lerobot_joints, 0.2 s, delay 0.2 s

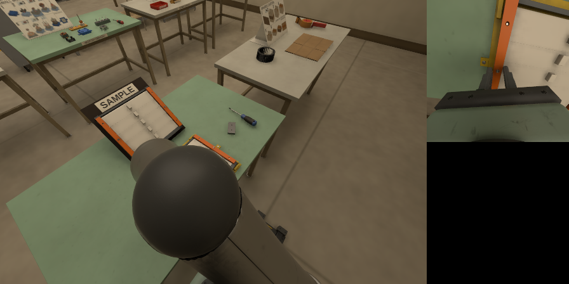R joints -98 36 -15 111 15 35 147, 72 482 52, 0 0 -100, 96 29 0, 24. Torso joints 530. Base. Camera -11 197 712, 45 38 -81, 64 -77 0
{"j1.pos": -97.9, "j2.pos": 35.7, "j3.pos": -14.6, "j4.pos": 110.7, "j5.pos": 15.0, "j6.pos": 35.2, "j7.pos": 146.6, "grip.pos": 22, "t1.pos": 529.9, "forward.pos": 0.0, "left.pos": 0.0, "turn_left.pos": 0.0}

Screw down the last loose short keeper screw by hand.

{"j1.pos": -92.0, "j2.pos": 34.9, "j3.pos": -7.2, "j4.pos": 110.9, "j5.pos": 6.9, "j6.pos": 34.6, "j7.pos": 122.6, "grip.pos": 22, "t1.pos": 529.9, "forward.pos": 0.1, "left.pos": 0.0, "turn_left.pos": 0.0}
